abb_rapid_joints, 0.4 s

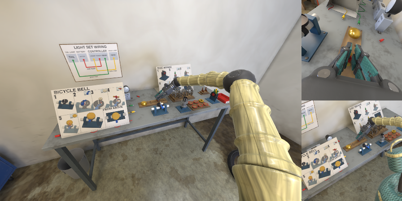R joints 112 35 39 64 4 -71 74, 911 -232 56, -10 82 -57, 99 12 0, 11. Torso joints 514. Camera 138 -18 543, 82 -16 -55, -19 -98 0
MoveAbsJ [111.7,34.7,39.3,64.2,4.5,-71.3,74.1], vmax, fine, tool0;
g_MoveTo 11.0;
Set_torso [514.2];

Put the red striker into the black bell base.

MoveAbsJ [116.6,36.7,38.1,69.6,4.1,-70.1,76.0], vmax, fine, tool0;
g_MoveTo 0.0;
